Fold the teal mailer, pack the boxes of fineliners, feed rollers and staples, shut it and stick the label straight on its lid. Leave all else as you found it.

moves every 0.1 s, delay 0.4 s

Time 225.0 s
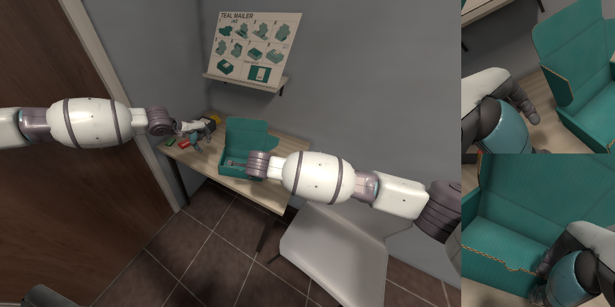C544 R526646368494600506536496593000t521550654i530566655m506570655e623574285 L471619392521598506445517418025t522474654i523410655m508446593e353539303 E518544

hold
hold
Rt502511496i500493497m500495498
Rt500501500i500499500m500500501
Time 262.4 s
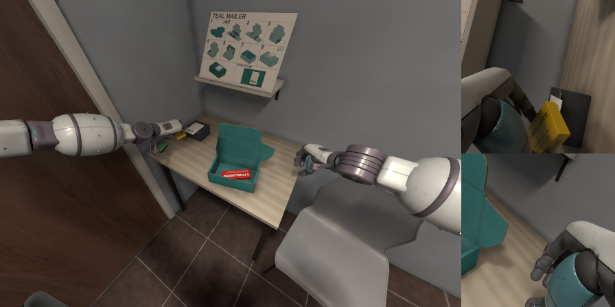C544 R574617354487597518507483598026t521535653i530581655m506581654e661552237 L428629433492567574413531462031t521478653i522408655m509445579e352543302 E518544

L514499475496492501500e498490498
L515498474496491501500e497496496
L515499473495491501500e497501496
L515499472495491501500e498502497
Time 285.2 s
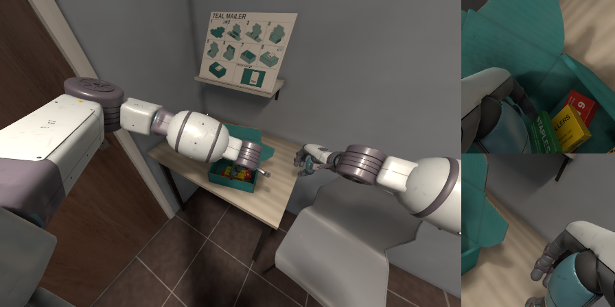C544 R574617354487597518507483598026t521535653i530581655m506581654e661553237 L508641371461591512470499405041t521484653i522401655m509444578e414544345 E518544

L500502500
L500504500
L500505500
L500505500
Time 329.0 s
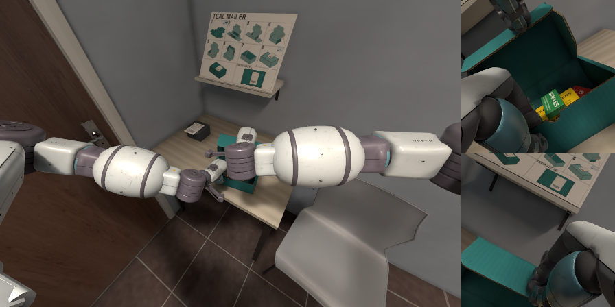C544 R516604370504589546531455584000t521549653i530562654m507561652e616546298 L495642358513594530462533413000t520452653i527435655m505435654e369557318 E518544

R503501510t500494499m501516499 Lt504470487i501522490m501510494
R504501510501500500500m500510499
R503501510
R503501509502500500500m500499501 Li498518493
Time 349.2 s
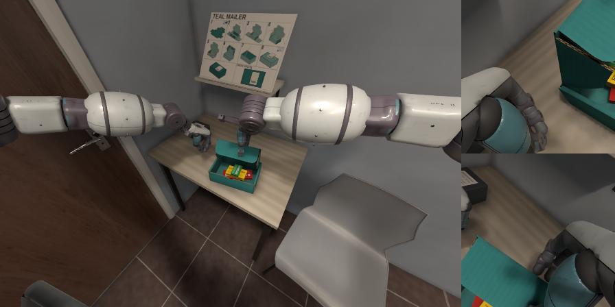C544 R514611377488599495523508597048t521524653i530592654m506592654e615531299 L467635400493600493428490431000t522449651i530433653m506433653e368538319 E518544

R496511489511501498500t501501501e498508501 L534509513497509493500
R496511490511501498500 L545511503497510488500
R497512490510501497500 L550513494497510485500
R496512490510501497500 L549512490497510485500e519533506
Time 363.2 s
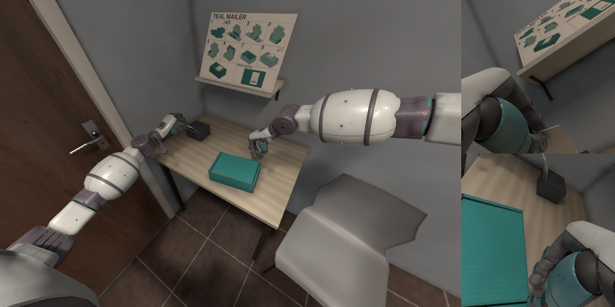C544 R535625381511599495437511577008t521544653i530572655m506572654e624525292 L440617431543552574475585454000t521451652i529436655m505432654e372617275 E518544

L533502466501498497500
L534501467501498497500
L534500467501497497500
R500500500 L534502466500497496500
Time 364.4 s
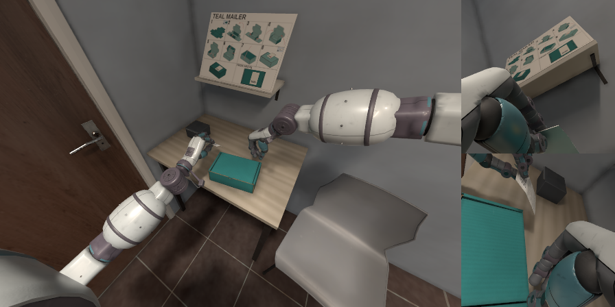C544 R535625381511599495437511577008t521544653i530572655m506572654e624525292 L480617390540545580493589454000t521451652i529436655m505432654e385636249 E518544

L534500466501497497500
L534501466500497497500e543516465
L532501468500498497500e543513465
L520501480500499498500e528507476
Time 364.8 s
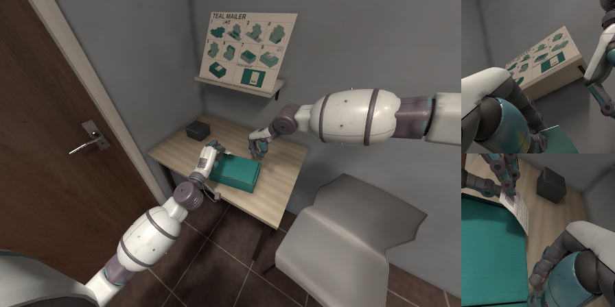C544 R535625381511599495437511577008t521544653i530572655m506572654e624525292 L494617377538543582498589454000t521451652i529436655m506432654e398645238 E518544

L508500492e510502491
hold
hold
hold
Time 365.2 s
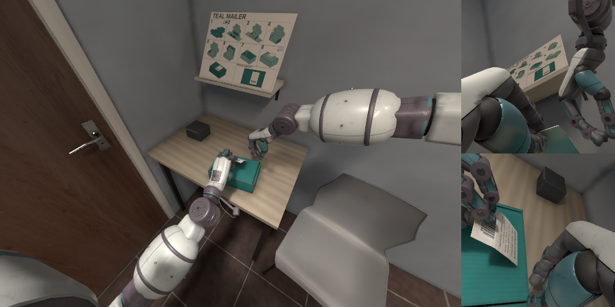C544 R535625381511599495437511577008t521544653i530572655m506572654e624525292 L507617363537541584504589455000t521451652i530437654m506433654e414651225 E518544

hold
L501500500
hold
hold
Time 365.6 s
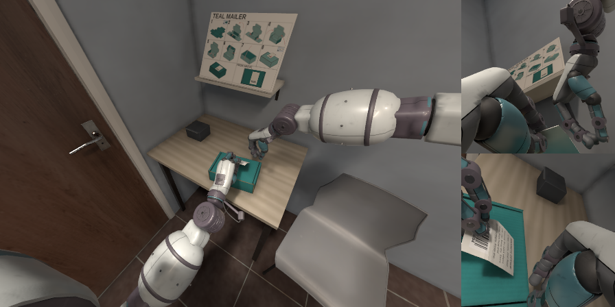C544 R535625381511599495437511577008t521544653i530572655m506572654e624525292 L509617361537540584505589455000t521451652i530437654m506433654e417652222 E518544

hold
L503505507501497502500
L505511513502495504500
L504515511501496504500
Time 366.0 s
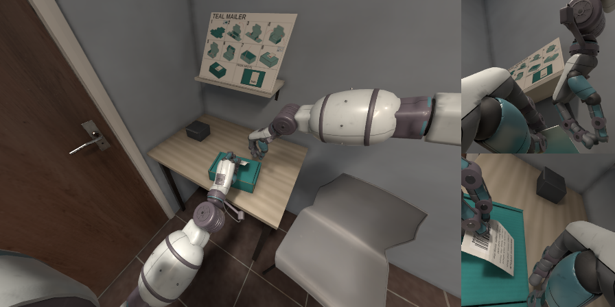C544 R535625381511599495437511577008t521544653i530572655m506572654e624525292 L509617361537540584505589455000t521451652i530437654m506433654e417652222 E518544

R499501501 L501515503e498500502
R491501505 L498515498498500501500e489497501
R483502510 L497514496497500501500e489497500
R478503514500499499500 L497514495495500502500e488497501
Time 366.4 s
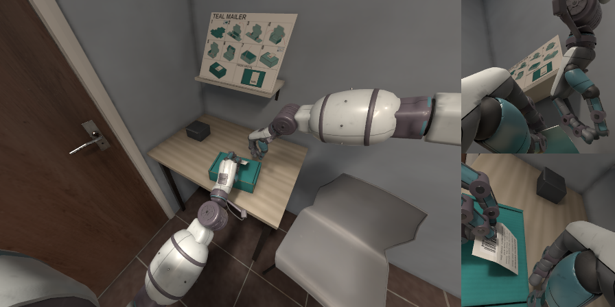C544 R535625381511599495437511577008t521544653i530572655m506572654e624525292 L510620365532540586504590457000t521451652i530437654m506433654e421653223 E518544

R479506515 L498515495493500503500t501493498i500507497m500504498e484497506
R479504515 L499512496489500504500e478494516
R481503513 L499510497487500505500e476493523
R488502508 L499507498491500504500
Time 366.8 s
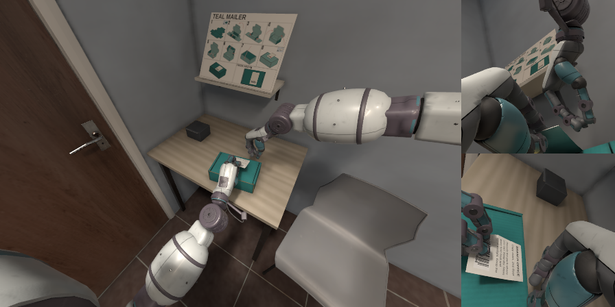C544 R531625384511599495436511576008t521544653i530572655m506572654e621526294 L510626364530543585502589454000t521451652i530437654m506433654e420652223 E518544

R495502503 L499504498496500502500
R500500500
hold
hold
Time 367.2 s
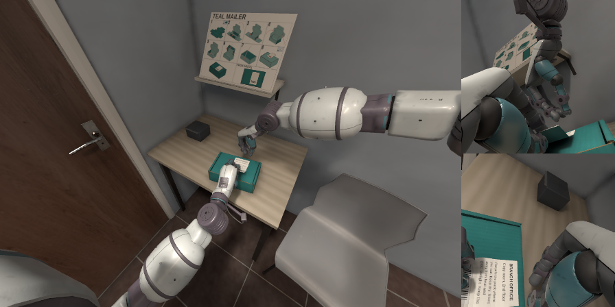C544 R523627389512599495436512576008t521544653i530572655m506572654e613528300 L509631362528556578497581442000t521451652i530437654m506433653e412651228 E518544

hold
hold
R499500500
L499501500
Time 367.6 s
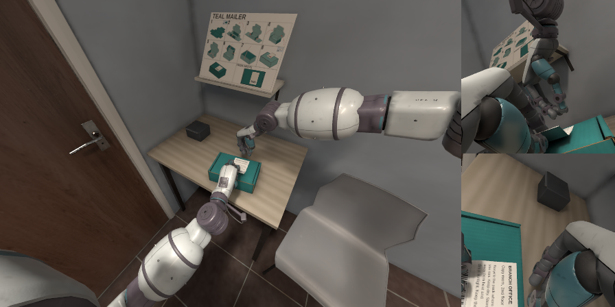C544 R522627389512599495436511576008t521544653i530572655m506572654e612528301 L509632362527558577497581441000t521452652i530437654m506433653e410650229 E518544

hold
hold
L500500501
R498501493
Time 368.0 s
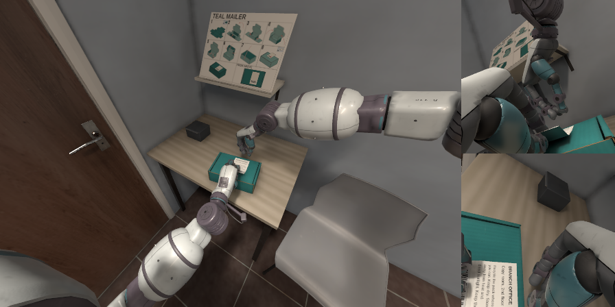C544 R522627389512599495436511576008t521544653i530572655m506572654e611528301 L509632362527558577497581441000t521452652i530437654m506433653e410650229 E518544

R493503482e504495497
R489504472e505493496
R487504469e505493496
R489506474e504497497
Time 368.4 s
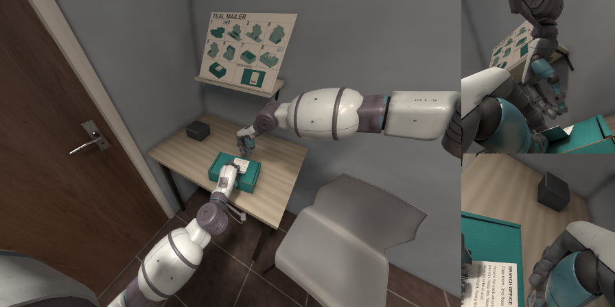C544 R522627388512599495436511576008t521544653i530572655m506572654e612528301 L509632362527558577497580441000t521452652i530437654m506433653e410650229 E518544

R493510481e502502499
R496512489e501505500
R497513494e500507501 L500500500
R498511496e498507502
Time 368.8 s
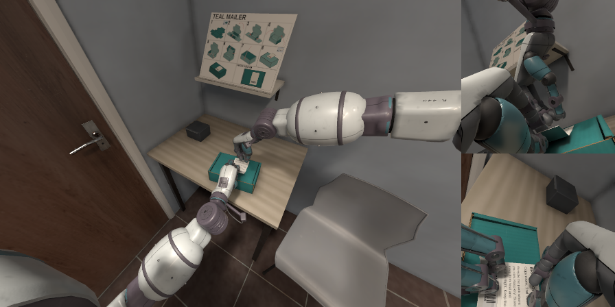C544 R518629378512599495436511576008t521544653i530572655m506572654e613526300 L509632362527558577497581441000t521452652i530437654m506433653e410650230 E518544

R499506498
hold
hold
R500504499499500500500
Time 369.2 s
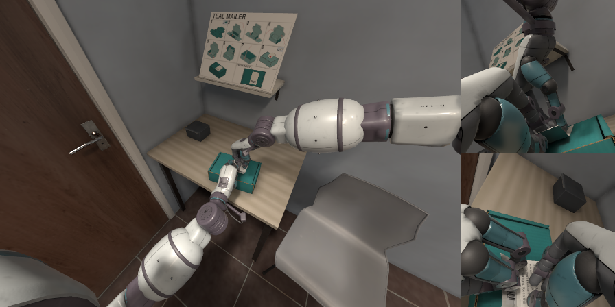C544 R516633374511599495436511576007t521544653i530571654m506572654e614528299 L509632362527558577497580441000t521452652i530437654m506433654e410650229 E518544

Ri500502500
hold
R500505499i500503501
hold
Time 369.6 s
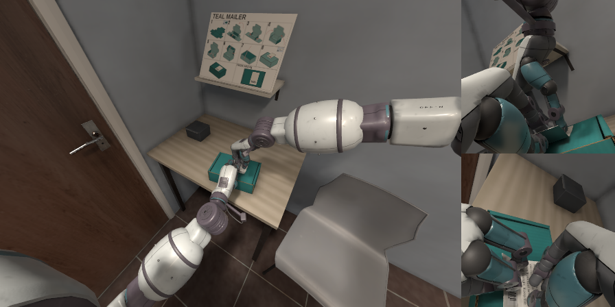C544 R516633374511599495436511576007t521544653i530571654m506572654e614528300 L509632362527558577497580441000t521452652i530437654m506433654e410650230 E518544

R500505499
R501506499i501504501
hold
Ri501505502
R500506498 Lt502492498i500506498m500504497
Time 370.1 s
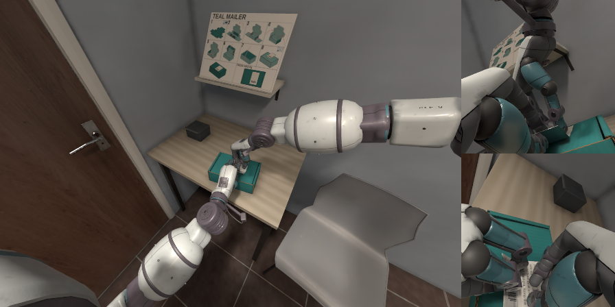C544 R516634374511599495436511576007t521544653i530570654m506572654e614528300 L509632362527558577497581441000t521452652i530437654m506433654e410650230 E518544

Ri500505502
hold
Ri500506502
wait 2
Ri501507502 L501499501t501496499i499503499m500502499
L501498502t501500500i500501500m500501500
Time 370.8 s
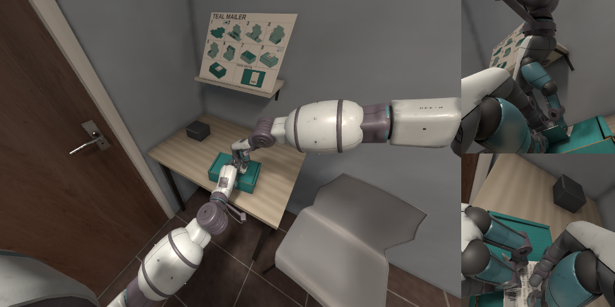C544 R516633374511599495436511576007t521544653i530570654m506572654e614528300 L509632362527558577497581441000t521452653i531437654m506433653e410650230 E518544

L501497502t500501500i500499500m500499500
Ri501507502 L500497501
L500497500t500501500i500498500m500498500
Ri500508502 L499497499m500498500
L499497497t501504499i500494500m500495500
L498498495t501505499i500490500m500494501
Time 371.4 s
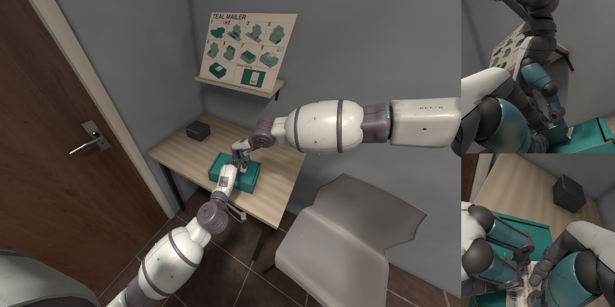C544 R516633374511599495436511576007t521544653i530571654m506572654e614528300 L509631362527558577497581441000t521453653i531437655m506432653e410650231 E518544

L497498491t501505499
Ri501509503 L495497487500501500500
Ri501510503 L494495484500503503500t501500499i499497500
L495492485500505506500t501498499
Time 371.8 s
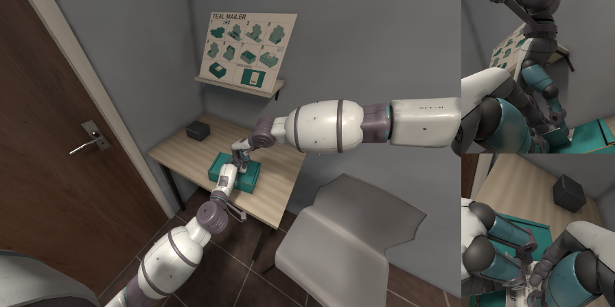C544 R516633374511599495436511576007t521544653i530571654m506572654e614528299 L509630362527558577497580441006t521458654i531434655m506430653e410650231 E518544

Ri500511503 L496490490500508509500t501497499
L498488494500510511500t501495499e458479533
L498490497500508508500t501494499e470484526
Ri499512503 L499494498t501492499e486492512
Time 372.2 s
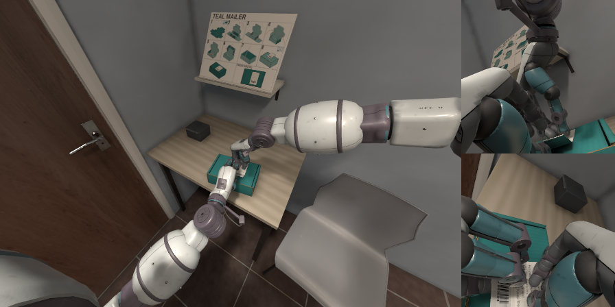C544 R515634374510599495436511576007t521544653i530570654m506572654e614528300 L507630358527558577495581441019t521465653i530425655m506425654e406648229 E518544

Lt500491498
R503506501i499514503 Lt500491498
Lt500494498i500497500m500496500
Ri500513503 L500501499500502500500t500499498i500493500m500493500
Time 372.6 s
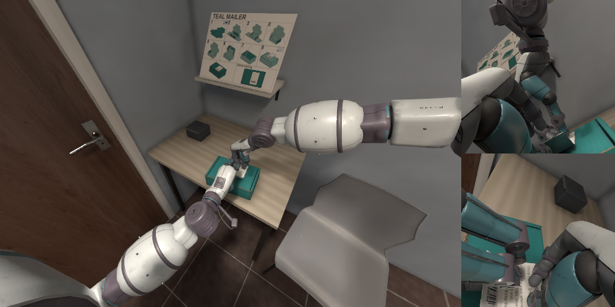C544 R515633373510599495436511576006t521544653i530569654m506572654e614528299 L507627355528561574478579443022t522467654i530424654m506425654e393642238 E518544

R502506501 L501504500500503500500t500503499i500492500m500491500
L501505502t500504499
Ri500512503 L502504504499501500500t501503499
L502504504498501501500t501504500
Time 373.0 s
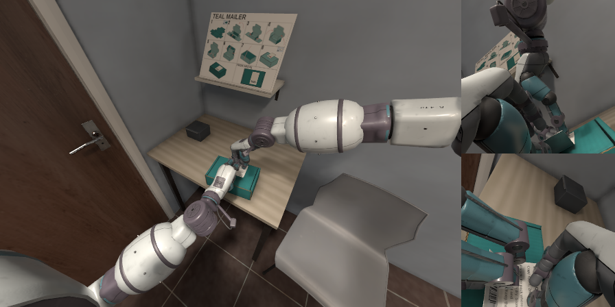C544 R515633373510599495436511576007t522544653i529571654m506572654e614528299 L507626355529561574478579443019t522464653i530424654m506424654e392642239 E518544

Ri501511503 L501503504
L501502504t502505502
Ri501510503 L501502504499500500500t502505502
L501502504t501503501
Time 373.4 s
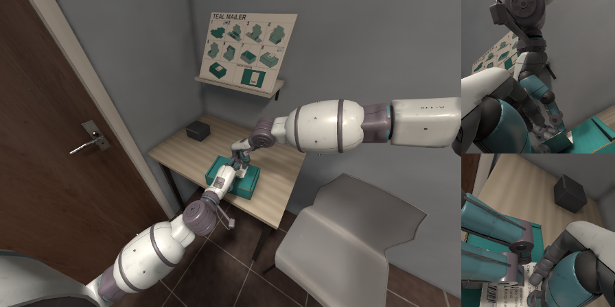C544 R516633374511599495436511576008t522544653i529573655m506572654e614528300 L507628356531561573476579444030t520466651i530416654m506415654e390640241 E518544

Lt500498500
Ri500510502 Lt499497500
hold
hold
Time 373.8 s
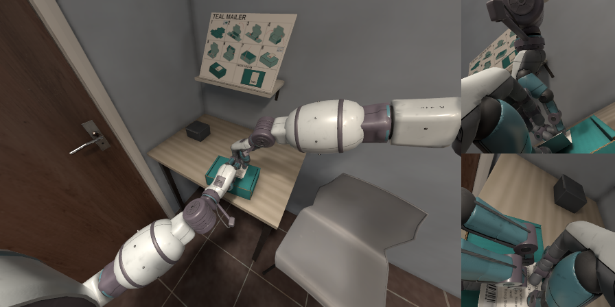C544 R516633374511599495436511576008t522544653i530573655m506572654e614528300 L508628357531563572475578443034t522470653i530416654m506415654e389640242 E518544

hold
hold
hold
Ri500509502 L500501502
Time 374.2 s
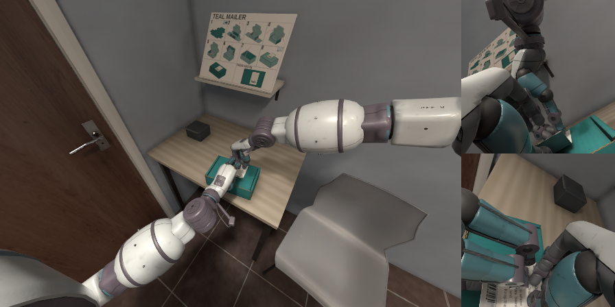C544 R516633374511599495436511576008t522544653i530572655m506572654e614528300 L508628357531563572475578442032t522468653i530416654m506415654e389640243 E518544

hold
hold
hold
L500500499
Ri501509502 L499500497
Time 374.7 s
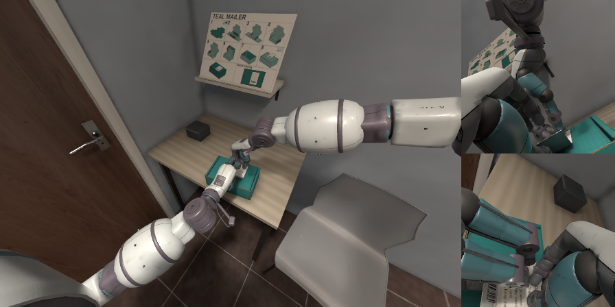C544 R516633374511599495436511576008t522544653i530573655m506572654e614528300 L508628357531563572475578442032t521468653i530416654m506415654e389640243 E518544

L498501496
L497501496
L498501495
R500506501i500508502 L498501495
L498501495
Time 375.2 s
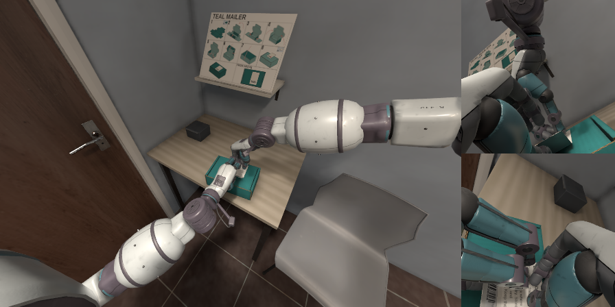C544 R516633374511599495436511576008t522544653i530572655m506572654e614528300 L508628356531563572475578443032t521468653i530416654m506415654e389640242 E518544

L497500496e499500492
L497500495
L498500495
L498500497
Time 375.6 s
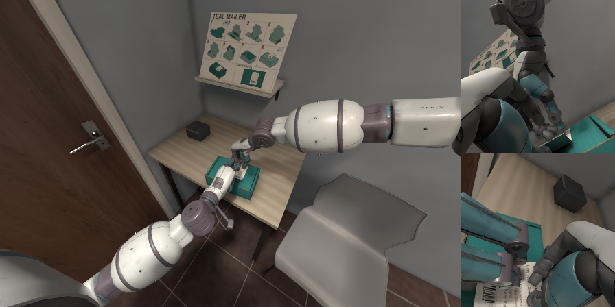C544 R516633374511599495436511576008t522544653i530572654m506572654e614528300 L507628354531563572475578442032t521468653i530416654m506415654e388639240 E518544

Ri500508503 L499500499
hold
hold
hold
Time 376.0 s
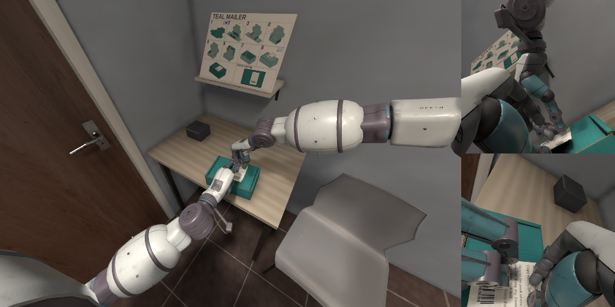C544 R516633374511599495436511576008t522544653i530572654m506572654e614528300 L506628352531563572475578442032t521468653i530416654m506415654e387639238 E518544

L502503509501500500500t500498500i500503500m500502500
L503505517t500496500i500504500m500504500
L505506522501500499500i500504500
L506506520t500496500i500505500m500504500
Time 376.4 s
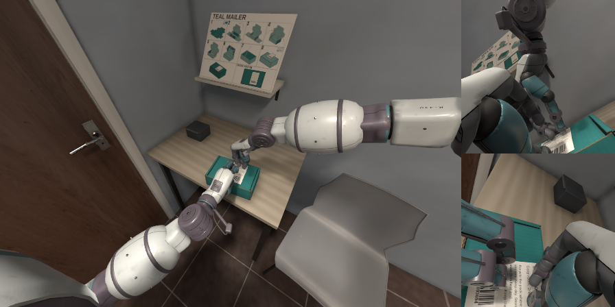C544 R516633374511599495436511576007t522544653i530571655m506572654e614528300 L505628351531563572475578442032t521468653i530416654m506415654e387639237 E518544

Ri500509502 L506508514t500497500i500505500m500504500e510505506
L504510508t500497500m500504500e508504501
L502508504t500499501m500504500e505503498
Ri501510501 Lt500502501i500502500m501500500e502501499
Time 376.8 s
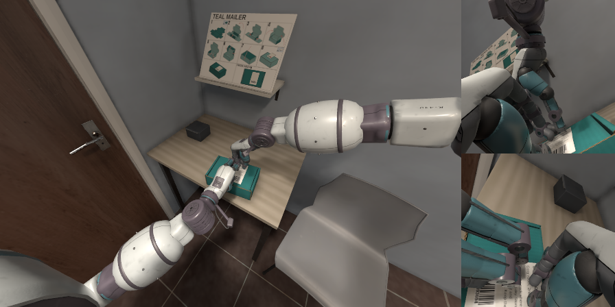C544 R516633374511599495436511576007t522544653i530571655m506572654e614528300 L507630357531561573476579444025t522465653i530420654m506419654e389640240 E518544

Lt500498500i500505499m500501500
L500503502t500494498i500507498m500503499
Lt500493498i500506498m500504499
Ri500508503 L500502501t499506502i500496501m500500501
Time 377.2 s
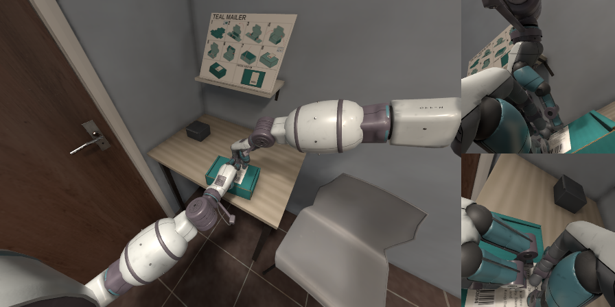C544 R516633374511599495436511576008t522544653i530572655m506572654e614528300 L508632360531561573476579444012t522457652i530424654m506424654e392641242 E518544

L500503501
L500504501t500508502m500498501
R501505501 L500506500t500507502
R501505503 L499505498t500509502
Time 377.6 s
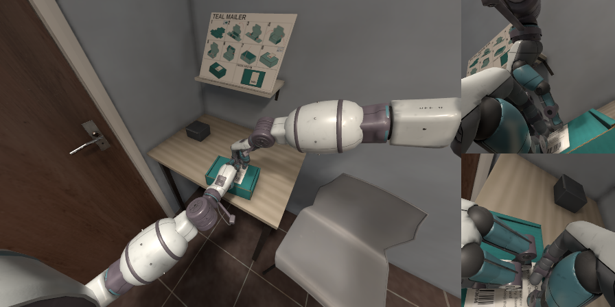C544 R516634374511599495436511576008t522544653i530573654m506572654e614528300 L508632360531561573476579444004t522452651i530430653m506426654e392641242 E518544

R502505504 L498504496t499511503
R503505506 L497504495t499514503
R503505506i500508503 L497504494t499515503
R503505506 L497505494t499516503
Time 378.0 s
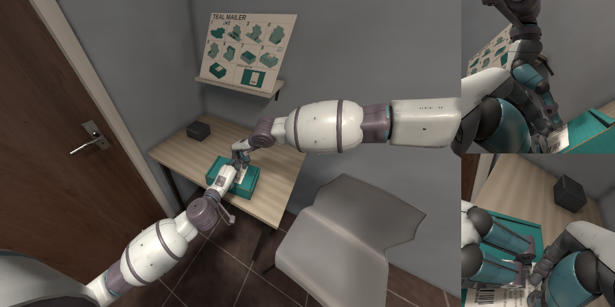C544 R516633374511599495436511576008t522544653i530573654m506572654e614528300 L508633360531561573476579444007t522452651i530425655m506424655e392642242 E518544

R504505507 L497505494t499517504
R504505507 L497505495t499518504
R504506507 L498505495t499519504
R503506505 L498506497t499520504
